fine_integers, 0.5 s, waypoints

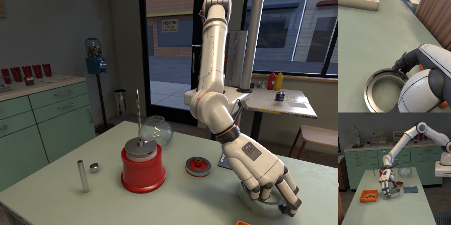R 537 445 44, -32 11 -94, 29 96 1, 116, tips 21 -6 178, 34 132 178, 9 132 178, -14 58 84, -30 58 76. Base. Camera 1019 505 450, -70 -61 -38, -65 76 -1
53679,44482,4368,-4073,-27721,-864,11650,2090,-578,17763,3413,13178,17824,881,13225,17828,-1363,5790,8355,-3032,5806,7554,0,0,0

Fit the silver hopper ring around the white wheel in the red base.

53712,44316,5376,-4076,-27715,-832,10153,2188,1719,18063,3287,11705,17920,876,12072,17806,-1425,6048,7989,-3074,5986,7245,-1,0,1
